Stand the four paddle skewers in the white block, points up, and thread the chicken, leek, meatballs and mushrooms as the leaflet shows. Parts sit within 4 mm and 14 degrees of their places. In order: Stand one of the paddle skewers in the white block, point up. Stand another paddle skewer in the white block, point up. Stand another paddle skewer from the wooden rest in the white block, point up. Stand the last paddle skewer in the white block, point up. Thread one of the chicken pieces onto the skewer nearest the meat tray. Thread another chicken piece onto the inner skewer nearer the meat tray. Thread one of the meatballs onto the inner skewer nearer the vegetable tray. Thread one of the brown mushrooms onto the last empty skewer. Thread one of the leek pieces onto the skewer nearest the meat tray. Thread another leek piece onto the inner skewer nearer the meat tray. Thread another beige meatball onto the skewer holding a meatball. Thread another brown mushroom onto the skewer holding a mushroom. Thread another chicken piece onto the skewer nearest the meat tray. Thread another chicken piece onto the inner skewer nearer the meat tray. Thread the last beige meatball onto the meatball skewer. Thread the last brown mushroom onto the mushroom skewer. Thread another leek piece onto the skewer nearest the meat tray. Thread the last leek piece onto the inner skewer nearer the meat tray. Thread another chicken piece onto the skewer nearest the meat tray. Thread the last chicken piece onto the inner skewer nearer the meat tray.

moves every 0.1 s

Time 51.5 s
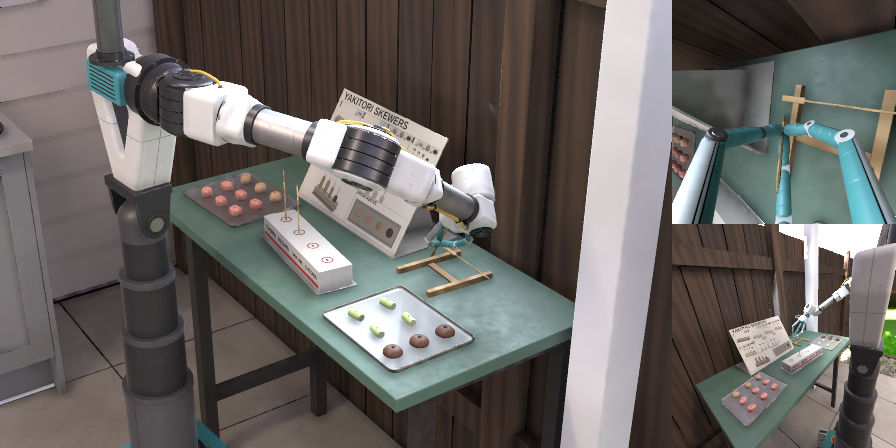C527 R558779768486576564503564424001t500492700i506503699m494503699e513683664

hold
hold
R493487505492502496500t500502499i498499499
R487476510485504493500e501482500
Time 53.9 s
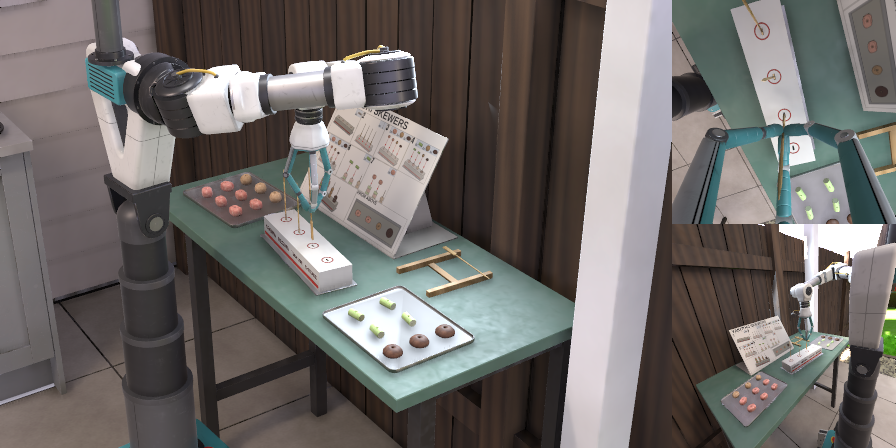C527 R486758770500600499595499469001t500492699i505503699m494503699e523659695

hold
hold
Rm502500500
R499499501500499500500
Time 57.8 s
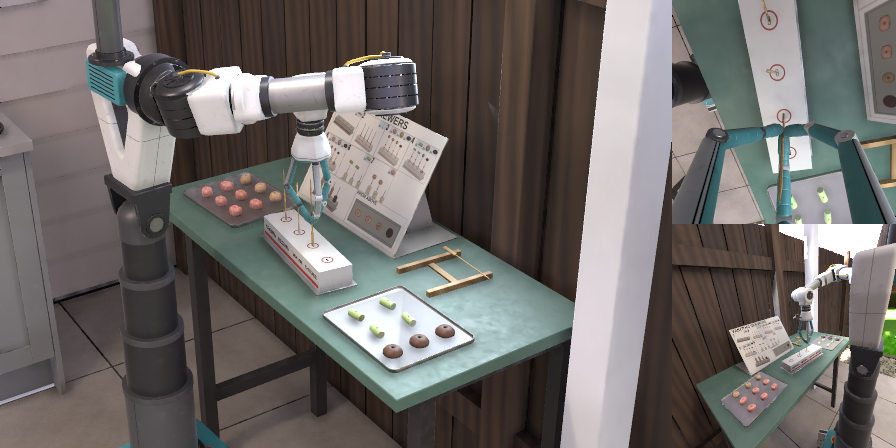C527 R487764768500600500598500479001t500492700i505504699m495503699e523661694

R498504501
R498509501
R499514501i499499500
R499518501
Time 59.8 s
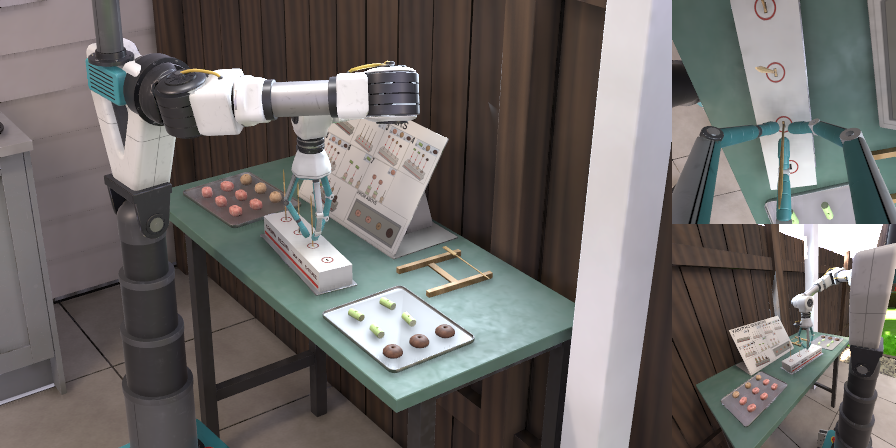C527 R487774769500600500598500479014t500486700i511507699m489506699e525666697

hold
R498496501
R498480501
R498462501e495482487
R499445500e492475482
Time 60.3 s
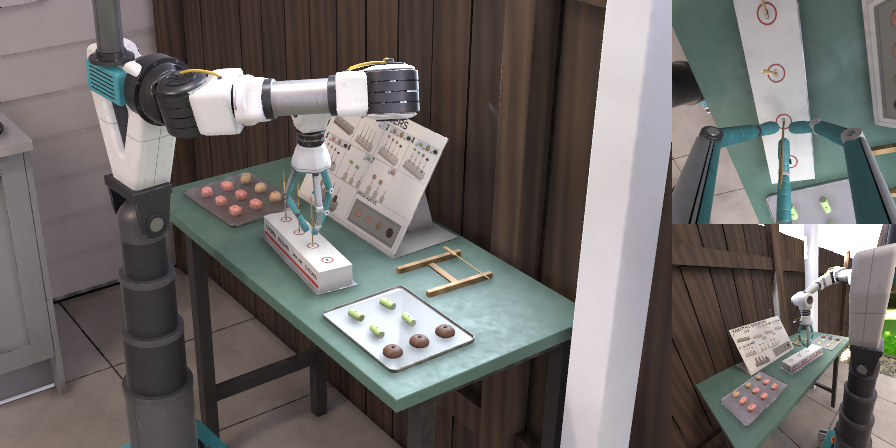C527 R487768769500600500598500479015t500486700i512507699m488507699e524663696

R500437499500501500500e490474479
R507441494500506500500
R518451487499513500500
R535470475499524500500
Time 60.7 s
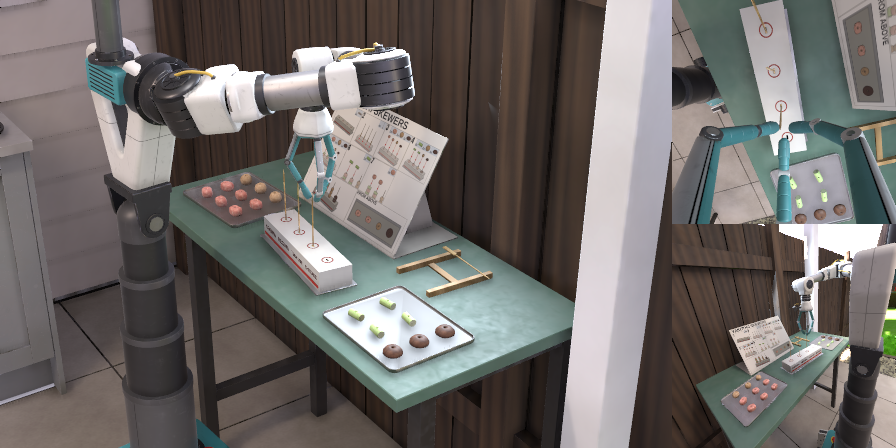C527 R490747767500600500596500472015t500486700i512507699m488507699e520655686

R550488465500533500500
R560502461502538501500e474524433
R564510463505539501500t500501500
R565519474510537501500
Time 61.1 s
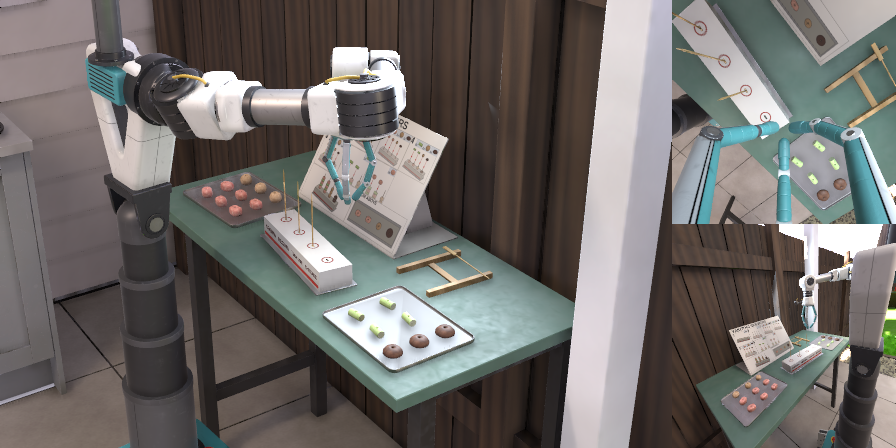C527 R510746754499600503575503434014t500486700i512507699m488507699e512662665

R564529484515533502500
R561538496521527503500
R558544505525521503500
R555548511528518503500
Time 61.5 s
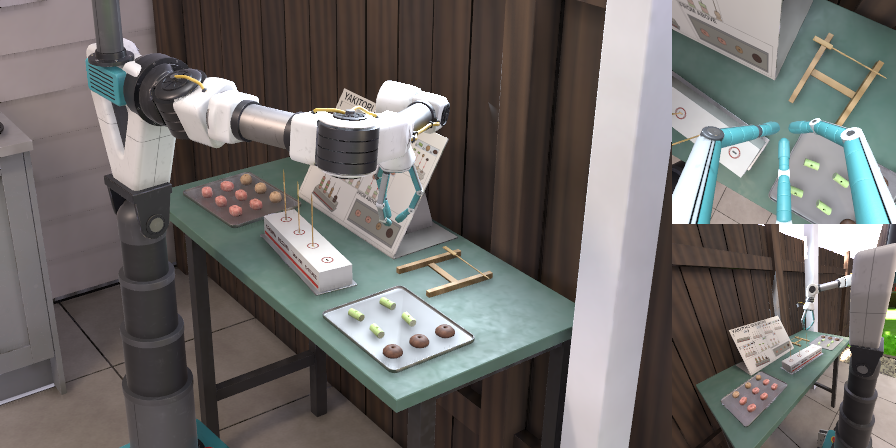C527 R533758753498597526547524415014t500487700i512507699m488507699e504673652

R553548513528516504500
R549545513527514504500
R544540512524512504500
R541537511522511503500
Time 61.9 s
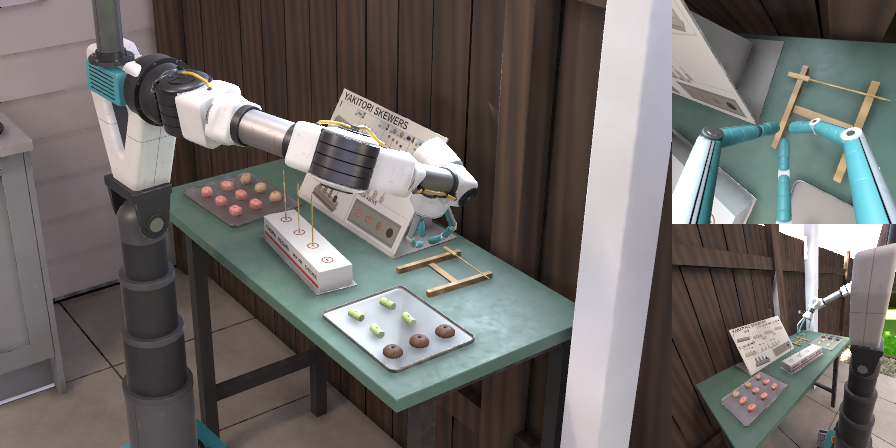C527 R551774759499583555529553420014t500487700i512507699m488507699e504678652

R538534511521510504500
R532531509518508503500
R520520506512506502500
hold
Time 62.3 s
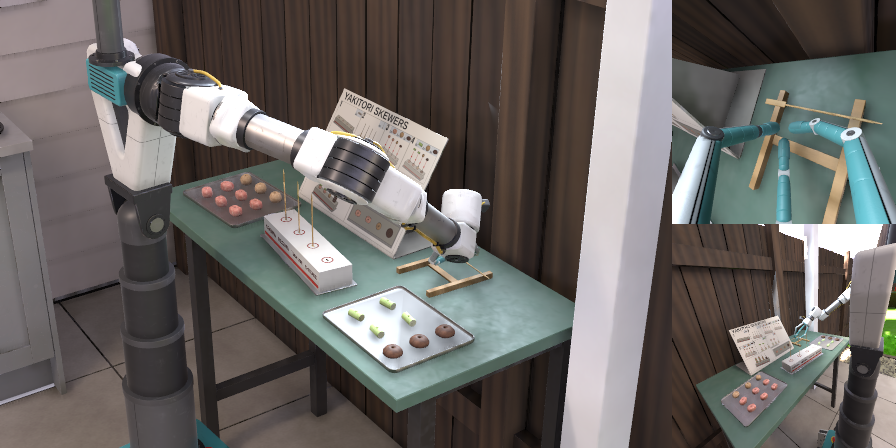C527 R563784762501571571519569430014t500487700i512507699m488507699e507686657

R499499503502501499500
R497497503
hold
hold
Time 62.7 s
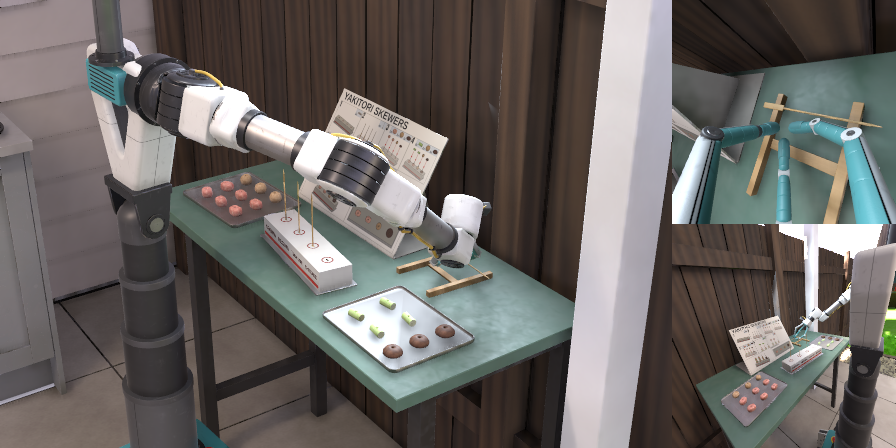C527 R564785763502569573518571432014t500487700i512507699m488507699e507686657

hold
hold
R498497502
hold
R498498501
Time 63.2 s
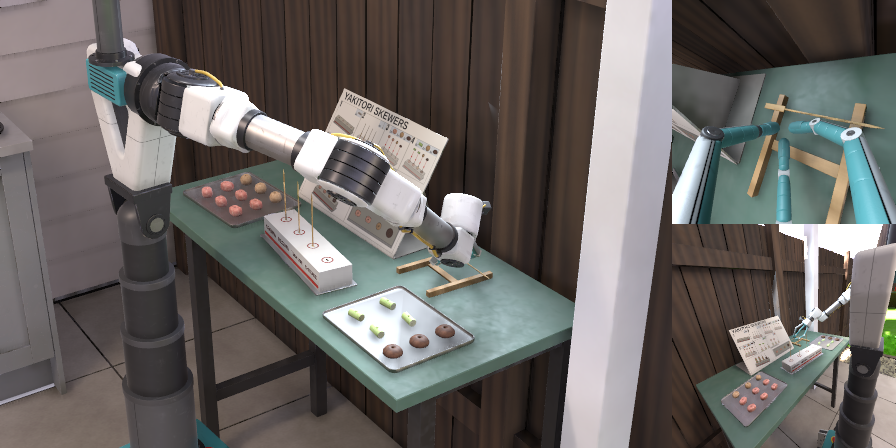C527 R564785764502569573518571432014t500487700i512507699m488507699e507686657

hold
hold
R509501505e506501510
R518505510e513505520
R520508512
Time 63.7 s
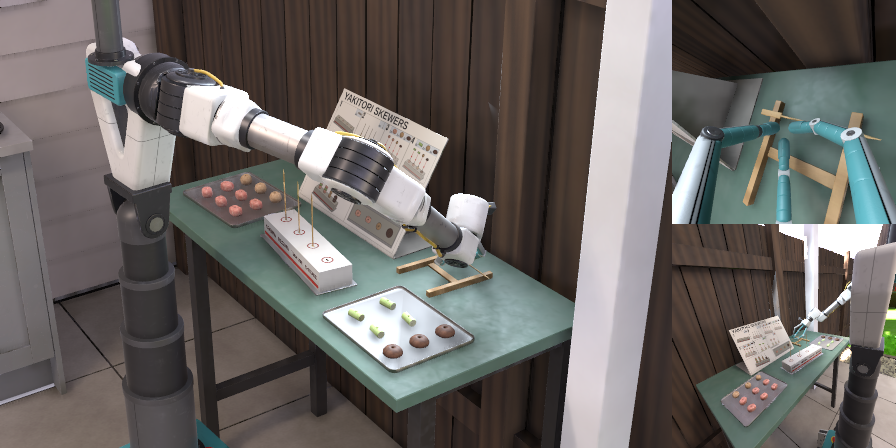C527 R568786766502569573518571432014t500487700i512507699m488507699e509686660

R515510509500501499500
R509510505500501499500
R505509503
R503506502
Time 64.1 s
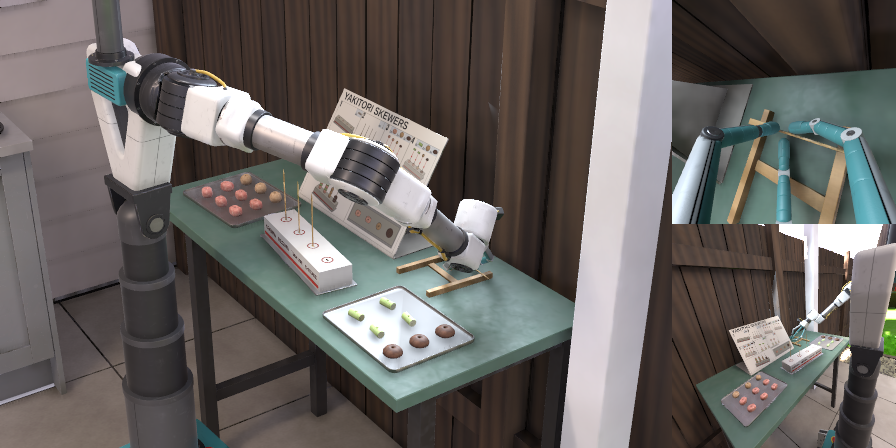C527 R572790767503568573518571432014t500487700i512507699m488507699e512689665

hold
hold
hold
Rt500505500i496497500m504498500
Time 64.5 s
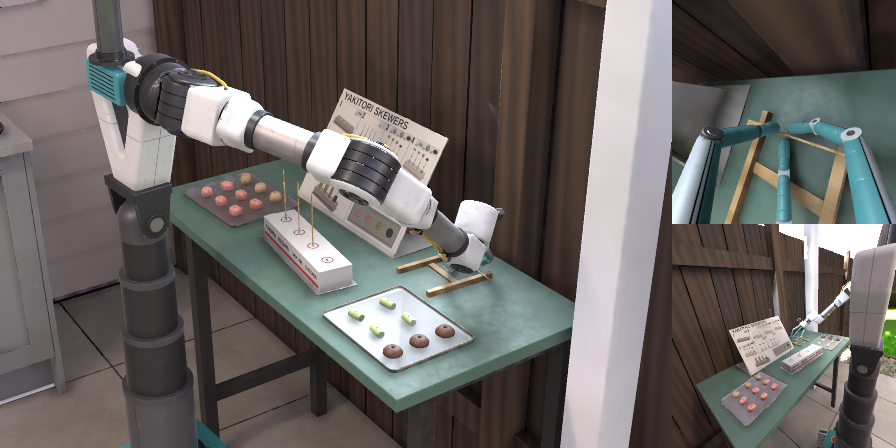C527 R572791768503568573518571432014t500487700i512507699m488507699e512690665

R499499500
Rt500501500i500499500m501500500
Rt500502499i498499499m502499499
Rt500501500i499500500m501499500
Rt500501500
hold
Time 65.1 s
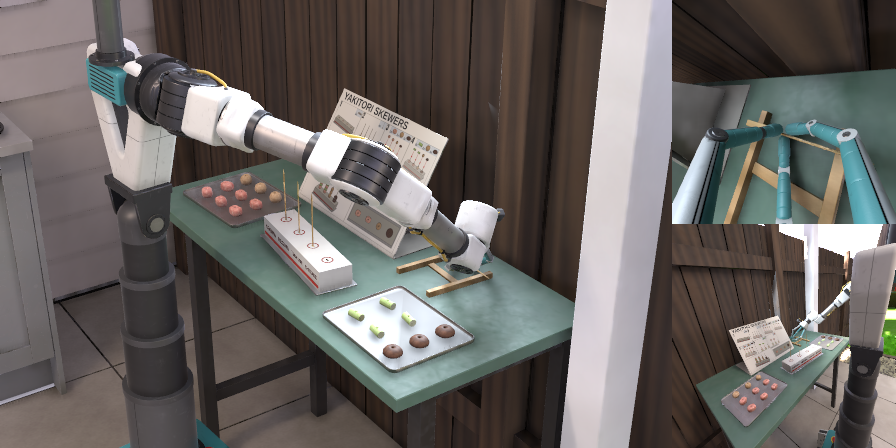C527 R572791768503569573518571432004t500493699i507504699m492505699e512690666

hold
Rt500502499i499499499m501499499
hold
Ri499499500
R499498499t500501500
Rm502499500
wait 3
